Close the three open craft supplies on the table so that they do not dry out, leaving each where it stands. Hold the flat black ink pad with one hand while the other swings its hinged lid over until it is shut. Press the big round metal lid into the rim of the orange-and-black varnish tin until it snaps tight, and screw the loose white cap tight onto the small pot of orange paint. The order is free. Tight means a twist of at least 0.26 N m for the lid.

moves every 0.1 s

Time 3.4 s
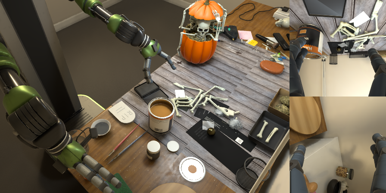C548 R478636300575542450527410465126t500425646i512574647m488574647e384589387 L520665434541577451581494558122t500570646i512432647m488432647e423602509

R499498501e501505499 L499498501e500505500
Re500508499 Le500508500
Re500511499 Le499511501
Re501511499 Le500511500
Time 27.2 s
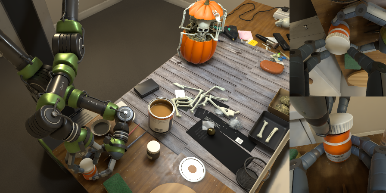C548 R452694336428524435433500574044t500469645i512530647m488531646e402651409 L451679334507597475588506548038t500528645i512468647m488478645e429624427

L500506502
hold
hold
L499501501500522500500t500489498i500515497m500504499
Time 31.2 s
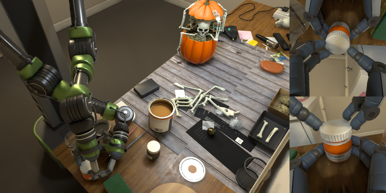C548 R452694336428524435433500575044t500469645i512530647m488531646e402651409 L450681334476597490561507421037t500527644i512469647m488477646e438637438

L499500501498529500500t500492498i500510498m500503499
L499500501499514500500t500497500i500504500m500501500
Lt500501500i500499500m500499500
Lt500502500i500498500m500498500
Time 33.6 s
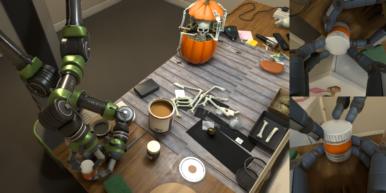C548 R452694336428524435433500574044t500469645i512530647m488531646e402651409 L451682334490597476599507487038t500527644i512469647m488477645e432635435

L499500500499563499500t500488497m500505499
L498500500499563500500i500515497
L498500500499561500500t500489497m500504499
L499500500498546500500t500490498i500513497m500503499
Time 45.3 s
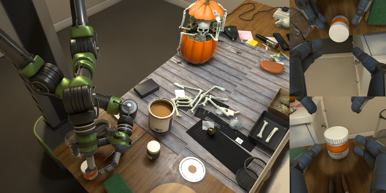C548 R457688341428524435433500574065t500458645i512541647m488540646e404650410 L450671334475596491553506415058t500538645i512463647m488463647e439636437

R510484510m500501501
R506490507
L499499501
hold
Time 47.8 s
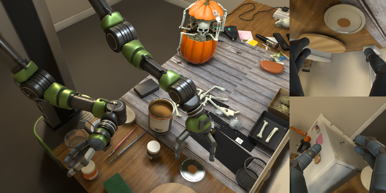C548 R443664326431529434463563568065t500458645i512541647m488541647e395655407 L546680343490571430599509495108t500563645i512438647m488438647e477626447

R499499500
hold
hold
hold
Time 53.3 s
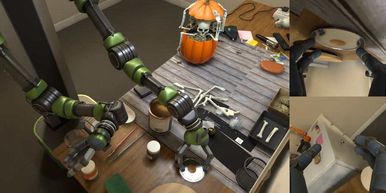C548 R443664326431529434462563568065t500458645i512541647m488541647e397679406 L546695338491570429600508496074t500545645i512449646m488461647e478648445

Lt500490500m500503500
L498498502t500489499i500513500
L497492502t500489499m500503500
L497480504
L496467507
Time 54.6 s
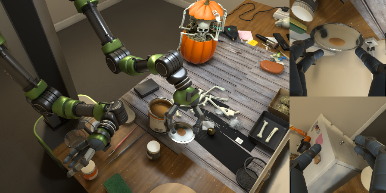C548 R443664326431529434462563568065t500458645i512541647m488541647e397679406 L534662361491570429600508496071t500544645i512448646m488465647e471664456

L473491549
L473498550
L473503549
L475505546
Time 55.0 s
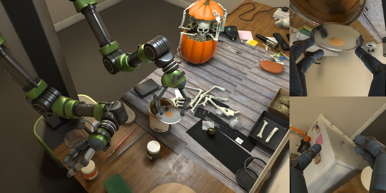C548 R443664326431529434462563568065t500458645i512541647m488541647e397679406 L524660378491570429600508496071t500544645i512448646m488465647e465674466

L480505537
L485503527
L491501515
hold
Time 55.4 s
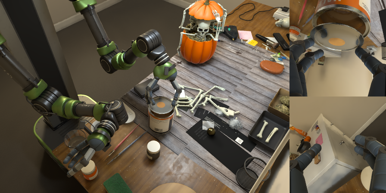C548 R443664326431529434462563568065t500458645i512541647m488541647e397679406 L518661389491570430600509496071t500544645i512448646m488465647e460679473

L499500502
hold
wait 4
L500500500
hold
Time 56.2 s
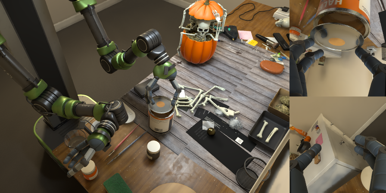C548 R443664326431529434462563568065t500458645i512541647m488541647e397679406 L518661390491571430600509496071t500544645i512448646m488465647e460679473

hold
L499499500
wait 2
L500500500506500499500
L501502500511500498500
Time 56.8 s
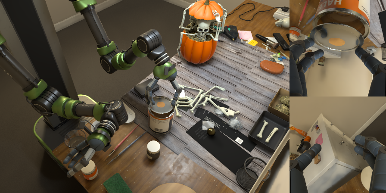C548 R443664326431529434462563568065t500458645i512541647m488541647e397679406 L518662390491572431600509496071t500544645i512448646m488465647e460679473

L501505499510500498500
L501507499507500499500
L500506500
hold
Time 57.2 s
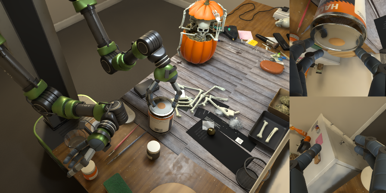C548 R443664326431529434462563568065t500458645i512541647m488541647e397679406 L519664389492579439600508497071t500544645i512448646m488465647e461677470

hold
hold
L500501501
L500504501
L500507500
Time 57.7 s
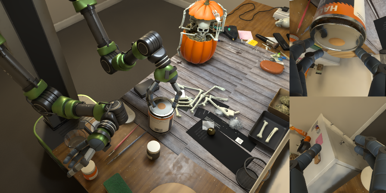C548 R443664326431529434462563568065t500458645i512541647m488541647e397679406 L519665389492579439600508497071t500544645i512448646m488465647e461677470

L499510498
L498513497
L498516496
L498516496
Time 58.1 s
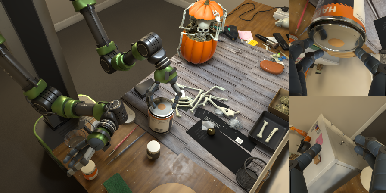C548 R443664326431529434462563568065t500458645i512541647m488541647e397678406 L519666389493578438600507497071t500543645i512446646m488465647e461678471

hold
R501500499 L498514497501500501500
hold
hold
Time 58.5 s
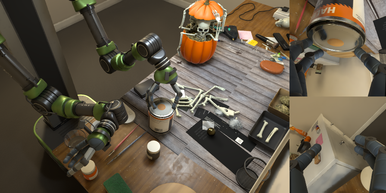C548 R443664326431529434462563568065t500458645i512541647m488541647e397678406 L520666389493578438600506497070t500542644i512445645m488465647e460678471

L498509499
L498504501
L498499502
R499499500 L498496503
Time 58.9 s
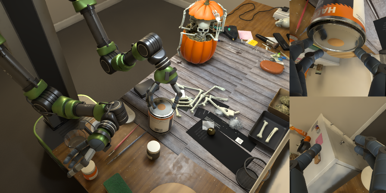C548 R443664325431529434462563568065t500458645i512541647m488541647e397678406 L519666389493578438600507497070t500542644i512446646m488465647e461678470

L498495503
hold
hold
hold
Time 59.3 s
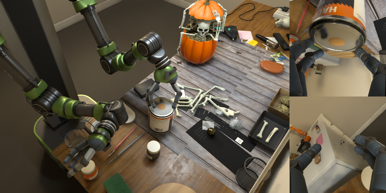C548 R443664326431529434462563568065t500458645i512541647m488541647e397679406 L519666390492579439600508497071t500543645i512447646m488465647e461678470

hold
hold
L499497501t500497501i500509501m500494501
L499496502t500509501i500500501m500483501
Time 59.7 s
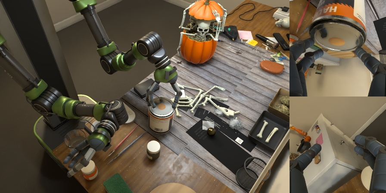C548 R443664326431529434462563568065t500458645i512541647m488541647e397679406 L519665390492579439600508497072t500544645i512448646m488462647e461678470

Lt500516501i500493501m500477500
L500498502t500517500i500491500m500481499
L500498501
L500490501m500495499
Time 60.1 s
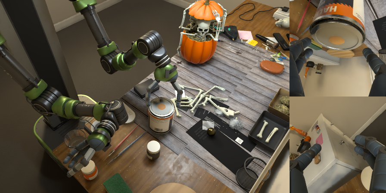C548 R443664326431529434462563568065t500458645i512541647m488541647e397679406 L519664390492579439600508497101t500560646i512441647m488442647e461677470

L498481501
L496471504
L494467507
L491464511
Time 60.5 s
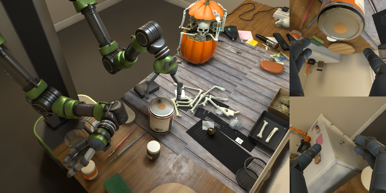C548 R443664326431529434462563568065t500458645i512541647m488541647e397679406 L519656391492578439600507497104t500561646i512440647m488440647e464675467

L489464513
L489470512
L491478510
L495487506
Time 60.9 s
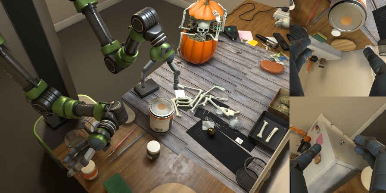C548 R443664326431529434462563568065t500458645i512541647m488541647e397679406 L515644396492578438600507497104t500561646i512440647m488440647e468671464

hold
L499498501
hold
hold
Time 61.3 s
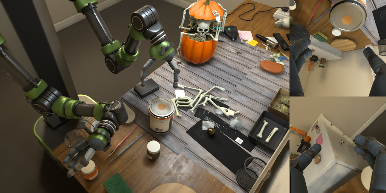C548 R443664326431529434462563568065t500458645i512541647m488541647e397679406 L515643396492579439600508497104t500561646i512440647m488440647e468671464

hold
hold
hold
hold
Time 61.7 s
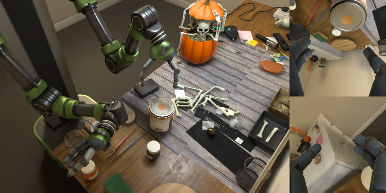C548 R443664326431529434462563568065t500458645i512541647m488541647e397679406 L515643396492579439600508497104t500561646i512440647m488440647e468671464

done
